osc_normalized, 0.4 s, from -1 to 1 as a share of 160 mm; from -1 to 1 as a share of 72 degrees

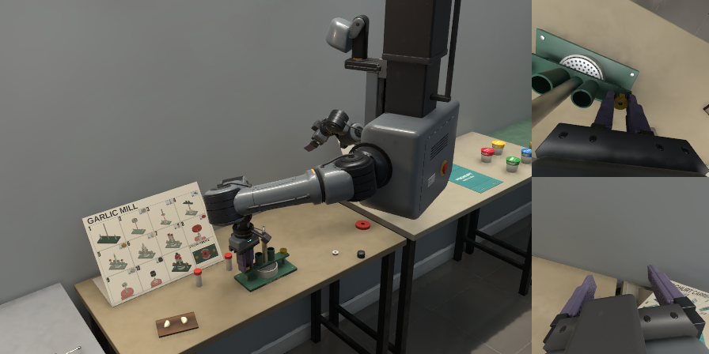R 514 -338 1140, 71 -40 -58, -3 -84 54, 94. L 437 226 891, 0 -1 -100, 12 99 -1, 24. Base. Camera -520 1369 1919, 54 -72 -43, -81 -58 -4

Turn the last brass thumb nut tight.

[0.000, 0.000, 0.000, 0.000, 0.000, 0.000, -1.00, -0.005, -0.001, -0.001, 0.007, -0.001, -0.219, 1.00, 0.000, 0.000, 0.000]
